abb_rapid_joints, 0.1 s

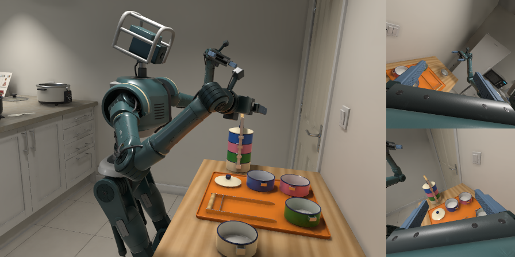R joints 47 56 -3 91 -62 82 -41, 492 -302 392, 39 89 -25, 92 -39 3, 106. L joints 62 51 6 119 -69 79 26, 362 207 532, 45 -89 -13, -81 -46 37, 110. Torso joints 429. Base. Camera 508 -1226 544, -19 95 -24, 98 20 5
T_ROB_R: MoveAbsJ [47.0,55.6,-2.9,91.4,-61.8,82.4,-40.5], vmax, fine, tool0;
T_ROB_R: g_MoveTo 105.8;
T_ROB_L: MoveAbsJ [61.9,50.8,6.0,118.6,-69.1,78.8,25.6], vmax, fine, tool0;
T_ROB_L: g_MoveTo 110.0;
Set_torso [429.3];
Set_base [0.0,0.0,0.0];

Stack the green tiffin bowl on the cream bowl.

T_ROB_R: MoveAbsJ [46.8,55.3,-9.1,94.0,-70.2,77.0,-35.4], vmax, fine, tool0;
T_ROB_R: g_MoveTo 70.0;
Set_base [-0.1,-0.1,0.0];
